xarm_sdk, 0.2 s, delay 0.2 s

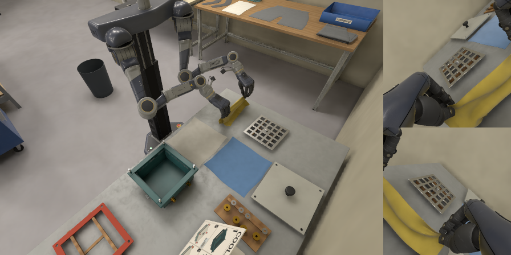R 540 46 94, 22 5 -97, 95 23 22, 0, tips 15 39 126, 21 53 126, 4 50 126, -13 47 121, -28 49 109. L 540 248 95, 22 -5 -97, -95 22 -23, 0, tips 14 -39 125, 20 -53 126, 4 -51 125, -13 -47 122, -28 -49 109. Base. Camera 976 -631 916, -47 44 -76, 73 68 -5
right.set_servo_cartesian([540.3, 45.7, 94.0, 167.1, 0.1, 103.4])
right.set_gripper_position(0)
right.move_thumb(15.2, 38.5, 125.5)
right.move_index(20.6, 52.7, 126.3)
right.move_middle(4.5, 50.1, 125.9)
right.move_ring(-12.9, 46.8, 121.2)
right.move_little(-27.9, 49.2, 109.3)
left.set_servo_cartesian([540.3, 248.1, 94.5, -166.9, 0.0, -102.9])
left.set_gripper_position(0)
left.move_thumb(14.2, -38.9, 125.2)
left.move_index(20.2, -52.7, 126.3)
left.move_middle(3.7, -51.0, 125.3)
left.move_ring(-12.6, -46.7, 121.7)
left.move_little(-27.8, -49.0, 109.3)
base.move(0.0, 0.0, 0.0)

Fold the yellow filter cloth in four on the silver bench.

right.set_servo_cartesian([509.9, 45.3, 66.1, 163.9, 0.1, 103.3])
right.set_gripper_position(2)
right.move_thumb(17.9, 64.3, 115.2)
right.move_index(19.5, 37.0, 120.1)
right.move_middle(4.8, 43.8, 122.7)
right.move_ring(-12.9, 46.6, 121.1)
right.move_little(-27.7, 49.7, 109.3)
left.set_servo_cartesian([510.0, 248.0, 65.9, -163.5, -0.2, -102.8])
left.move_thumb(17.7, -64.5, 114.5)
left.move_index(19.2, -37.2, 120.1)
left.move_middle(4.4, -44.7, 122.1)
left.move_ring(-12.6, -46.6, 121.7)
left.move_little(-27.8, -49.5, 109.2)
base.move(-0.1, -0.2, 0.0)
